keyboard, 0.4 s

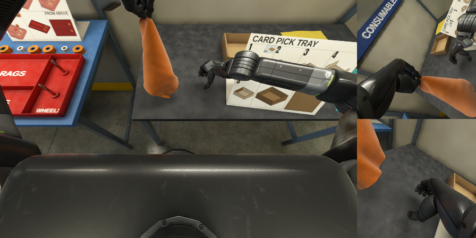R 116 485 398, -26 97 -2, -18 -2 98, 60, tips 15 9 124, 21 84 126, 4 84 125, -13 84 122, -27 87 109. L -91 199 375, -1 93 37, -70 26 -66, 0, tips 17 -47 122, 22 -59 127, 4 -51 124, -13 -49 121, -27 -51 110. Base. Head 0 66. Camera 573, 0 92 39, 100 0 0

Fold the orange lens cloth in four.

R> a8 r12 s8 k1 j8 L> a5 r2 s4 k1 e14 l1
